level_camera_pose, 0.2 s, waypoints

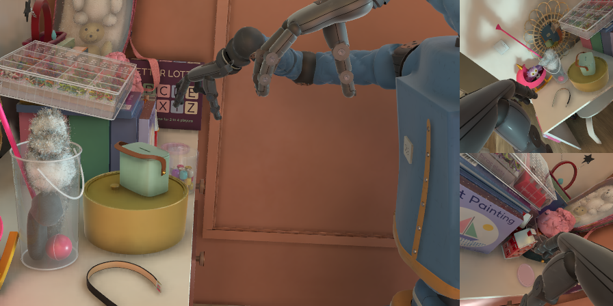R -53 363 1382, -5 98 20, -88 -14 46, 96, tips 17 -10 123, 29 103 125, 6 104 125, -13 40 67. L 114 159 762, 0 100 0, 100 0 4, 96, tips 17 13 122, 29 -106 123, 6 -107 125, -18 -107 121. Camera 515, 2 33 95, 100 -7 0
R487591595495598520412486546096t500500500i500500500m500500500r500500500 L528540441500600500600500504096t500500500i500500500m500500500r500500500

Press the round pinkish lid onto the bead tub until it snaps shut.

R483596604498599515421489560096t500500501i500501500
